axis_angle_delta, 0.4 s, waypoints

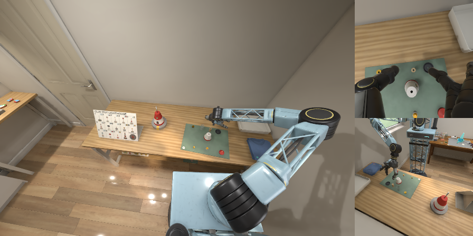R 710 -117 202, 47 -17 -87, -34 -94 0, 74, tips 0 -50 176, 30 124 157, 0 48 178, -30 124 157. Camera 16 205 1090, 63 2 -78, 3 -100 0

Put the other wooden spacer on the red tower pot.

position: 0.0 -0.4 -0.7; rotation: -0.74 -0.11 -0.66 0.6; gripper: 7.5; thumb: 0.0 -0.1 0.0; index: 0.0 -0.1 0.1; middle: 0.0 0.0 0.0; ring: 0.0 0.0 0.0
